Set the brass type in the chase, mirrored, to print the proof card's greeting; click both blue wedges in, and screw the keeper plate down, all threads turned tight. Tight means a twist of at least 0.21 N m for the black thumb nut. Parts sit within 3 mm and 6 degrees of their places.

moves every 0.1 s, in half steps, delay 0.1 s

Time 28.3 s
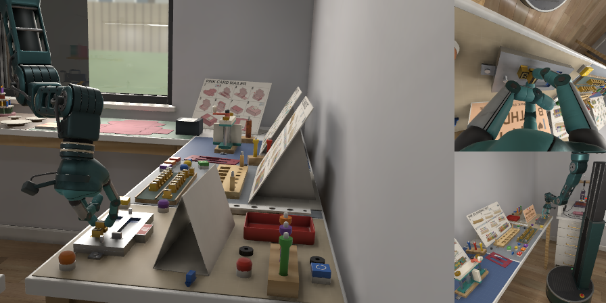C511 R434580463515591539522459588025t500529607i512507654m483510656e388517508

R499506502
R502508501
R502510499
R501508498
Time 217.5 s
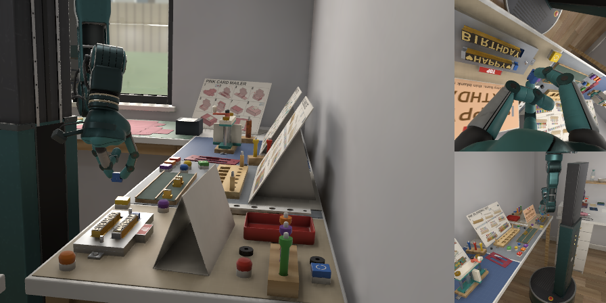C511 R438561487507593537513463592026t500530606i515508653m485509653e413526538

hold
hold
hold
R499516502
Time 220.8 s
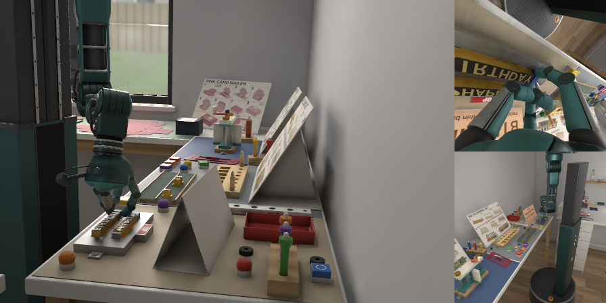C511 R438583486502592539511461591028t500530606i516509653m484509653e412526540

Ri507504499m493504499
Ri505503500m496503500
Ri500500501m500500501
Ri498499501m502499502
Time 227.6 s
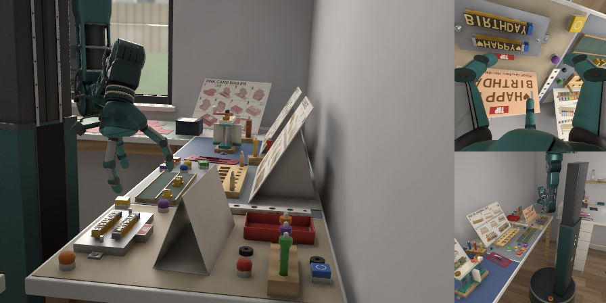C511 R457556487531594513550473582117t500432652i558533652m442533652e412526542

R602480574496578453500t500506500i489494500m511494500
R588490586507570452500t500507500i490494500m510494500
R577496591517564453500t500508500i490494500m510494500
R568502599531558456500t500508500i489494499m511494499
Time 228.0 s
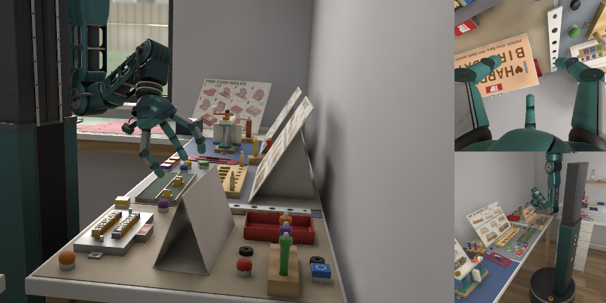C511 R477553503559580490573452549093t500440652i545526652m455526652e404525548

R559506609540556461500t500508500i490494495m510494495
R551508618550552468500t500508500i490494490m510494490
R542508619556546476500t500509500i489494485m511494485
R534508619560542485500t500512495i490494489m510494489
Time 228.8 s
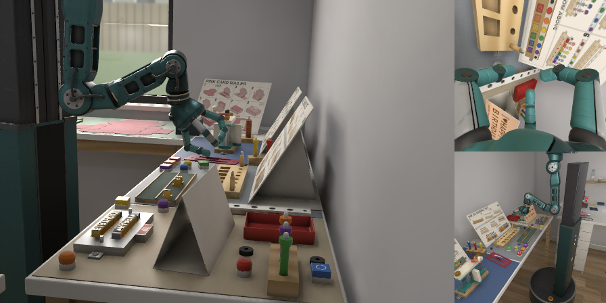C511 R493555551568573496563439453036t500466640i520512636m480512636e404525544

R518506631558544537500t500508497i496498500m504498500
R519504636549548547500t500506499i497498500m503498500
R518504640540550552500t500505500
R514504645528552555500t500505500
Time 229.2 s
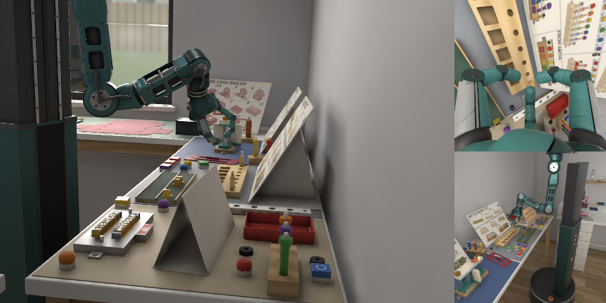C511 R496556578543590503552478417023t500476637i516509636m485509636e421525547

R510506646516552554500t500506500
R506504647508552548500t500505500
R502504646504550540500t500501499i498499499m502499499
R498504645502548530500t500503498i495497497m505497497
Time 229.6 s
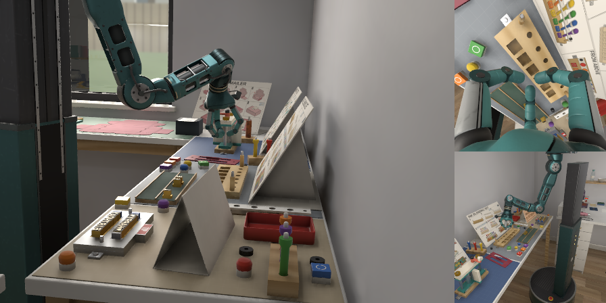C511 R496558608511599499522496403018t500481636i515508636m486508636e439519560

R494504643501546519500t500501500i501500500m499500500
R488504642501544511500
R482506640503542505500t500500501
R479506631506538502500
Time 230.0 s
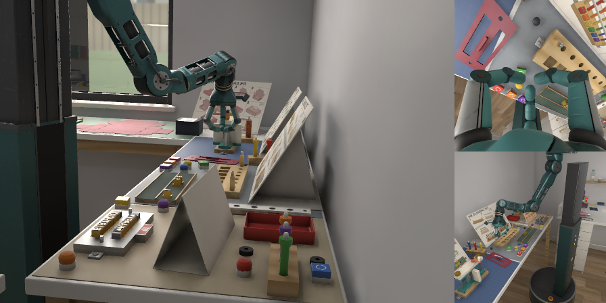C511 R493559637499600496491496400017t500482636i515508636m485508636e445511577

R476504618507534498500
R480502596507528498500
R483502570505520497500
R490502543502512499500
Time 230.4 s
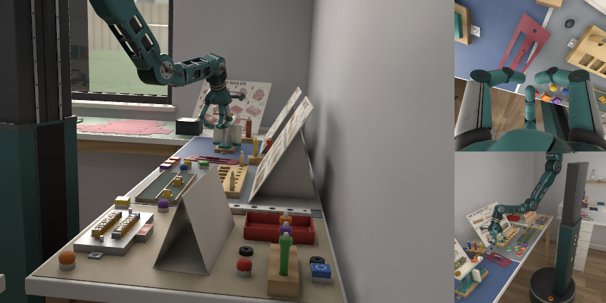C511 R488560658499600499471499404018t500482636i515509636m485509636e444505588

R496502524502506499500
R499500510
hold
hold
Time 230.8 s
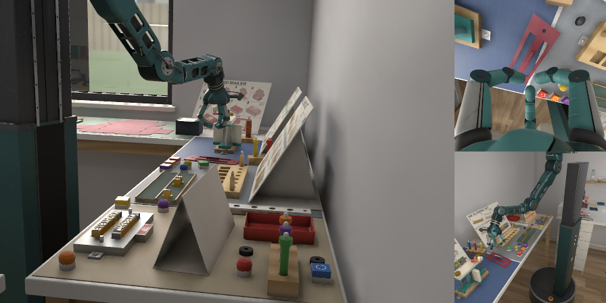C511 R488560661500600500469500405018t500482636i515509636m485509636e444504590

hold
R500504500
R500516500e502516501
R500534500e502534501
R501550498e500546500
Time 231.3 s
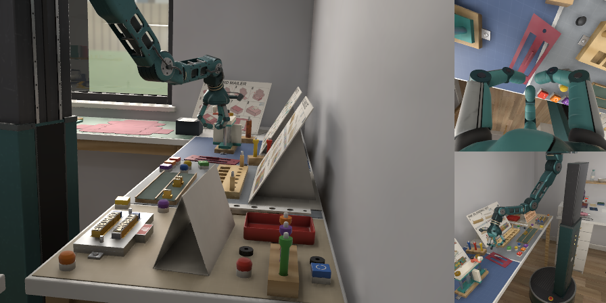C511 R488562661500600500469500405018t500482636i515509636m485509636e444507590

R502554501e500544500
R500550500e500542500
R500542500e500542500
R500536500e500542500
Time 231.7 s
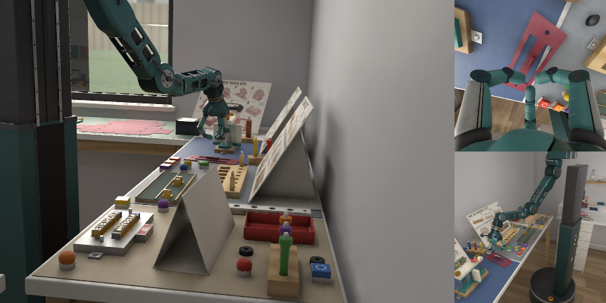C511 R488573661500600500469500405018t500482636i515509636m485509636e444516590

R500526500e500542500
R500512500
hold
hold
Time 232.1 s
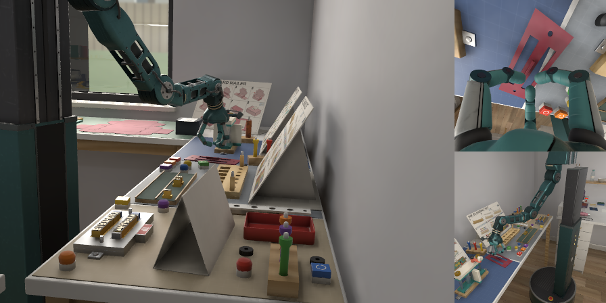C511 R488578661500600500469500405018t500482636i515509636m485509636e444521590

hold
hold
R500484500
R501472498
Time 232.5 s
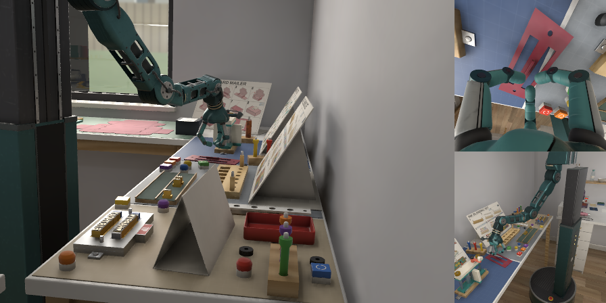C511 R488577661500600500469500405018t500482636i515509636m485509636e444521590

R501472498
hold
R500512500
R500532500
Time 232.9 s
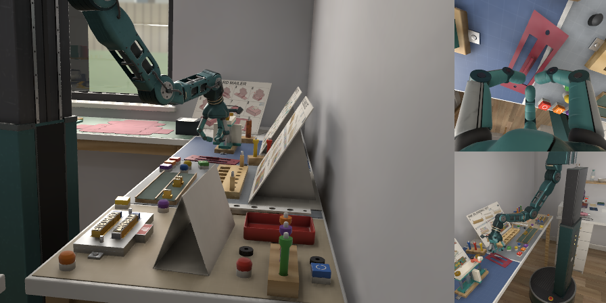C511 R488574661500600500469500405018t500482636i515509636m485509636e444521590

R500532500
R500522500
R500510500
hold
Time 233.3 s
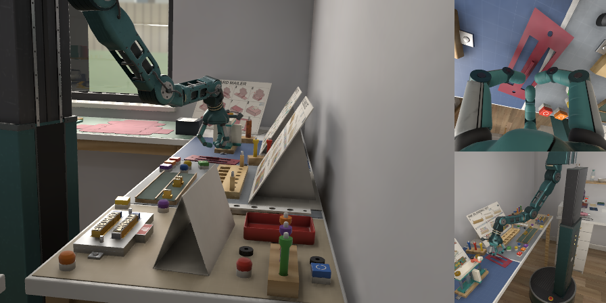C511 R488579661500600500469500405018t500482636i515509636m485509636e444521590

hold
hold
hold
R494514500
R487528501
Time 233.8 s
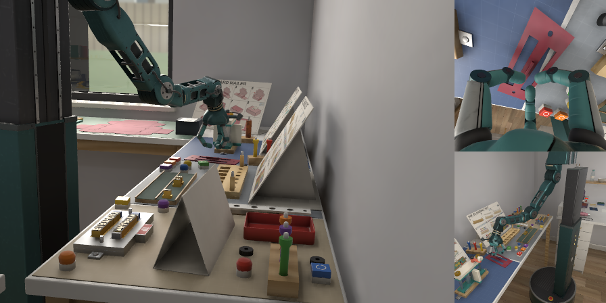C511 R488580661500600500469500405018t500482636i515509636m485509636e444522590

R487530501
R496520501
R500510500
R500504500
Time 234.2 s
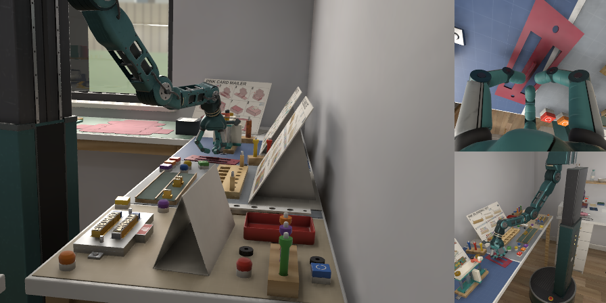C511 R486585661500600500469500405018t500482636i515509636m485509636e443522590

hold
hold
hold
R500512500500498500500
R501522498
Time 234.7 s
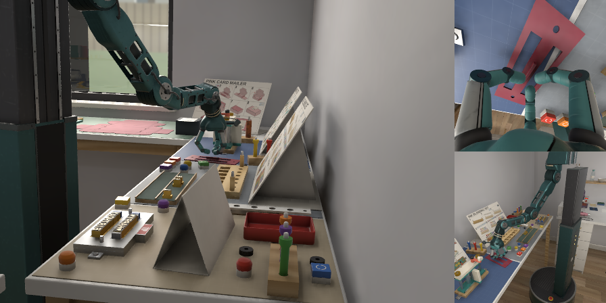C511 R486585661500600500469500405018t500482636i515509636m485509636e443522590

R501524498
R500520500
R500512500
R500504500
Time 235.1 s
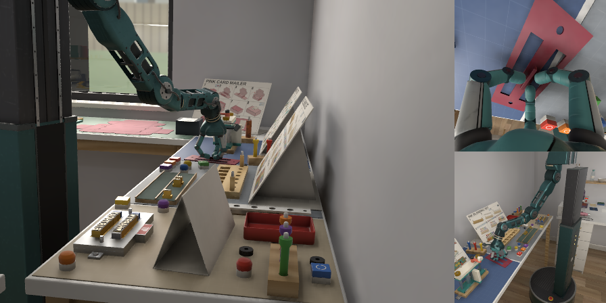C511 R486590661500600500470500405018t500482636i515509636m485509636e443521590

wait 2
R500500500t500505500i496498500m504498500
R500502500
Rt500505500i496498500m504498500
R500502500t500499500i496498500m504498500
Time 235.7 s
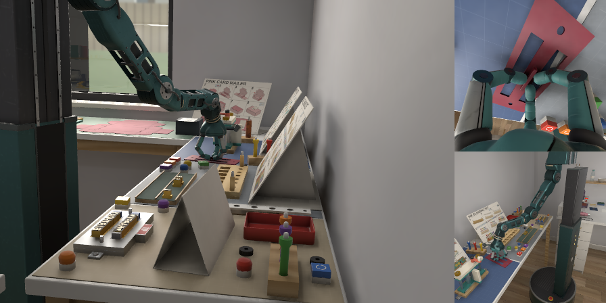C511 R486590661500600500470500405011t500486637i512507636m488507636e443521590

Ri496498500m504498500
Rt500499500i496497500m504497500
Ri495497500m500500499
Rt500503498i497498497m503498497
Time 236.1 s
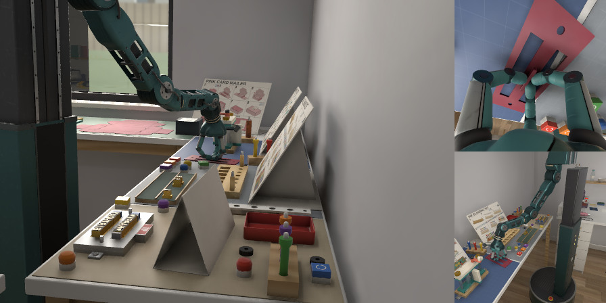C511 R486590661500600500470500405007t500485637i508505637m491505636e443521590

Rt500509494i490494491m511494491
Rt500515489i484491483m517490485
R500500500t500516488i483490482m517490484
Ri484490484m516491486
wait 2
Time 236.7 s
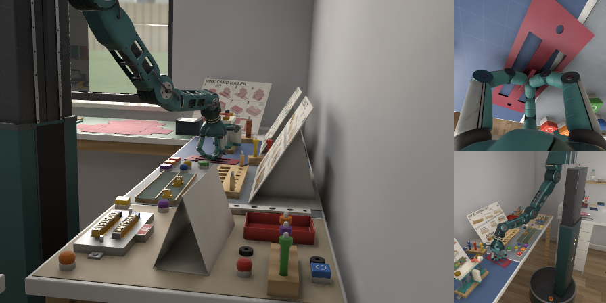C511 R486590661500600500470500405003t500485636i506504635m494504635e443521591

R500494500
R500488500
R500484500
R500486500
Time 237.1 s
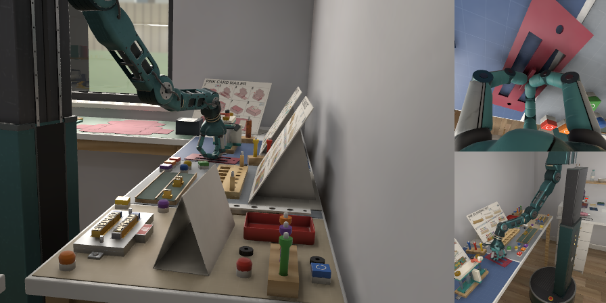C511 R486588661500600500470500405003t500485636i506504635m494504635e443522590

R500490500
R500494500t500516487i485490484m515490486
Ri485490484m515490486
Ri485490484m514490486
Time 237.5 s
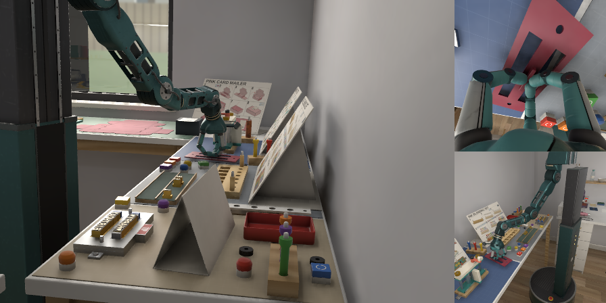C511 R486587661500600500470500405003t500485636i506504635m494504635e443522590

R500496500i485490484m514490486
R500482500i485489484m514490486
R500468500i485489484m514489486
R501468498i485489485m514489487
R499476498i486489485m514489487
